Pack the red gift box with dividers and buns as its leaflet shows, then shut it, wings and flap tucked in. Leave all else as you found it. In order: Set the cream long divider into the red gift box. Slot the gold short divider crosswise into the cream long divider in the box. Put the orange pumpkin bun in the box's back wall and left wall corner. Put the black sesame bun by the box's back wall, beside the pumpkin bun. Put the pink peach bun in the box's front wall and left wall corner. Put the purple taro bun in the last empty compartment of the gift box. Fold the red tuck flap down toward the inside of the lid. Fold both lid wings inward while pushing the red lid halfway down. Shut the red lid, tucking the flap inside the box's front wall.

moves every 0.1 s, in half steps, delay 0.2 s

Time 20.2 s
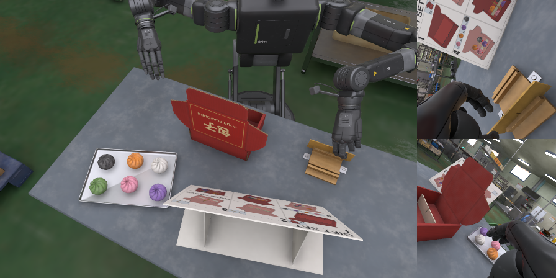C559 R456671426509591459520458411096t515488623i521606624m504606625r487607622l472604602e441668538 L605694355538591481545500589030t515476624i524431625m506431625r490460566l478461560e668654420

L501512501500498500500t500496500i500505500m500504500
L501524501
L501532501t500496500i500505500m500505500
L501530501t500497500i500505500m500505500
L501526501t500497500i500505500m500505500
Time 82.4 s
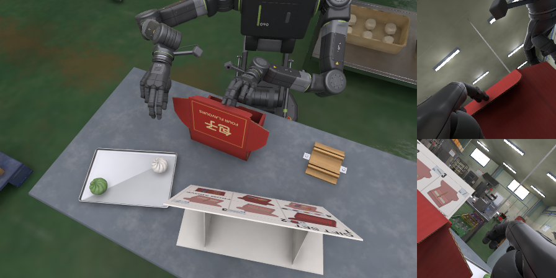C559 R462663375487584447488446417062t515508624i524586626m506585625r490540566l479539559e441669487 L514674384459537416516593533095t515510624i524404627m506396626r490460566l478461559e614705433

hold
hold
L505474509t500493501i500503500m500505500e499482490
L509448516499500501500t500487501i500506499m500510500e498472486
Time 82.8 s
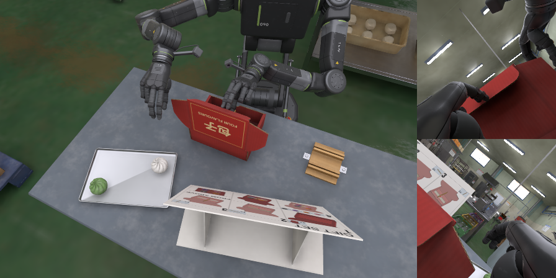C559 R462664375487584447488446417062t515508624i524586626m506585625r490540566l479539559e441669487 L514675384460543419519590539095t515510624i523404627m506396626r490460566l478461559e614704432

L511422512496500501500t500487500i500506498m500511499e492462483
R503496503 L514414506496500501500t500490500i500494499m500511500e495458483
L535414506501502499500t500502500i500496500m500499500e515454478
L561422505507506493500t500494500i500506500m500504500r500500498l501500499e541450477
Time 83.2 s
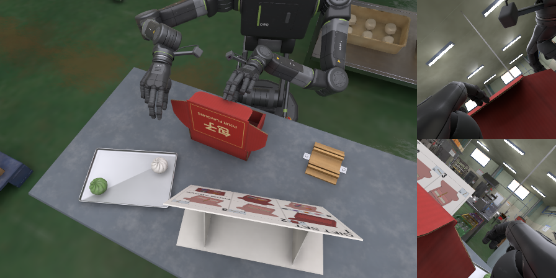C559 R462664375487584447488446417062t515508624i524586626m506585625r490540566l479539559e441669487 L516665385460542419519591538073t515497625i523409626m506407625r490460566l478461559e613700430

L571430477513508488500t500492500i500511500m500504500r500500497l501500497e558440475
L567436443519510485500t501490500m500506500r500500497
L560456417522512483500t500501500i500498500r500500502l500500501
L557480405522514483500t500502500i500498500m500501500
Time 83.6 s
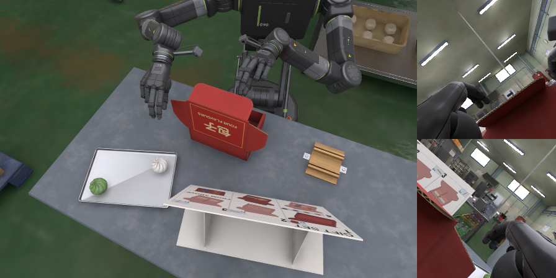C559 R462663375487584447488446417062t515508624i524586626m506585625r490540566l479539559e441669487 L526651383460549423525587542062t515490625i523413626m506412625r490460564l479461557e620689425

L553506401522514483500t500503500i500502500m500501500r500500502
L551524401524514484500l500500501
L541540402524514484500
L531550403522514483500
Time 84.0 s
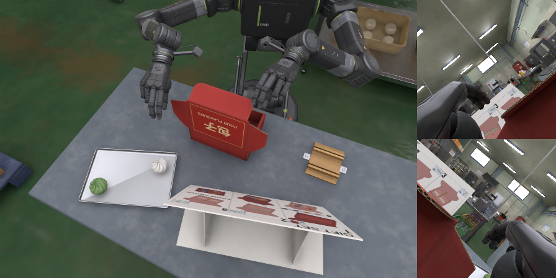C559 R462663375487584447488446417062t515508624i524586626m506585625r490540566l479539559e441669487 L537649364460565435540576552062t515491625i523413626m506414625r490460566l479461559e631678423

L513552407522512483500
L496550418521510484500
L481536439516508488500
L475524460510506491500
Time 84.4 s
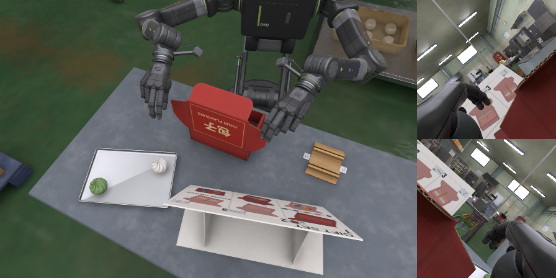C559 R462663375487584447488446417062t515508624i524586626m506585625r490540566l479539559e441669487 L541659345464579450553561559061t515491625i523415626m506414625r490460566l478461560e632671422

L481510482e463480501
hold
L501500501500500500500
hold
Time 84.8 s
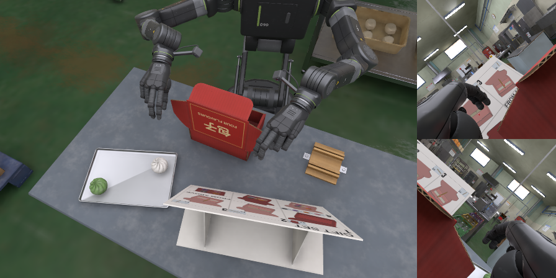C559 R462663375487584447488446417062t515508624i524586626m506585625r490540566l479539559e441669487 L537663338467584457558554561061t515491625i523415626m506414625r490460566l478461560e622666422

hold
hold
hold
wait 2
L503498503
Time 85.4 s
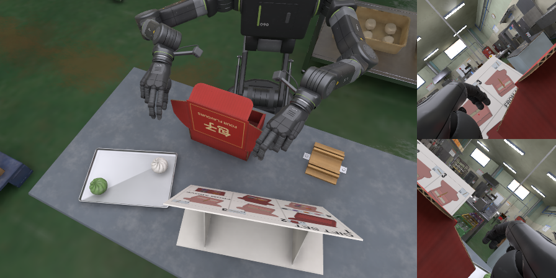C559 R462663375487584447488446417062t515508624i524586626m506585625r490540566l479539559e441669487 L537663338466584457558554561061t515491625i523415626m506414625r490460566l478461560e622665422

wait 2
R513496499499500501500 L495498510499500501500
R521496497 L488496514
R523496496 L485496513
R517496495 L490498509
R513496499 L494498511
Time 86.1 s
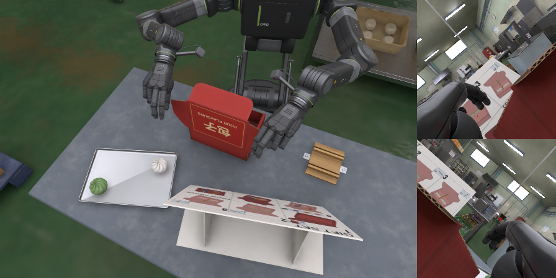C559 R464663375486583447488445417062t515508624i524586626m506585625r490540566l479539559e441669486 L535663340466584457558555560061t515491625i523415626m506414625r490460566l478461560e622666422

R512498505 L499498511
R511498512e497494505 L503498516
R512498516500498500500 L505498520500502500500
R515498516 L506500522
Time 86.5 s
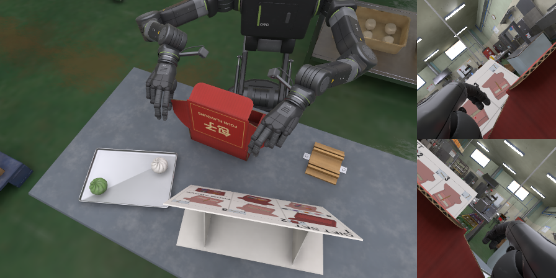C559 R466663374486583447488445417062t514508624i524586626m506585625r490540566l479539559e442669485 L534663341466584457558555560062t514491625i523415626m506414625r490460566l478461560e622666422

R516498515 L505500520t503500500
R519498515 L502500523
R522496515500498500500t504501501 L499498525
R526496514 L498498528500502500500t505500500
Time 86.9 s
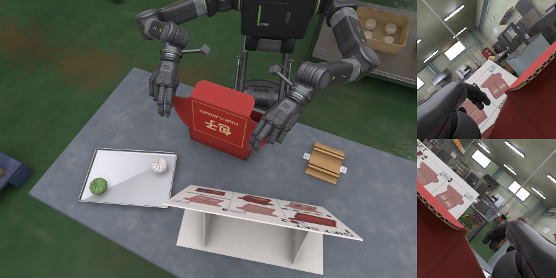C559 R468664377487583447489445417063t512508624i524586626m506585625r490540566l479539559e441668486 L535664345466584457559555560062t513492624i523415626m506414625r490460566l478461560e624667422

R529496514t507502501 L496496531t507499500
R537496515499498499500 L491496538501502501500t508498500
R543496515t510504500 L485496543501502501500t510497500
R549498513500498500500t511504500 L481498544501502501500t511496501
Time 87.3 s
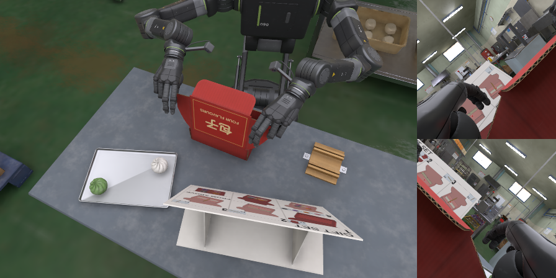C559 R472664380487584447490445417064t509506624i524586626m506585625r490540566l479539559e441668487 L535664349466584457560554559065t510495624i523415626m506414625r490460566l478461560e627669422

R551500508501498499500t510504500 L478502541500502500500
R550500501501498499500 L475502536t506497501
R544500495500498500500 L474502528500502500500t504497500
R534498491500498500500t503502500 L473500521501502501500t503498500
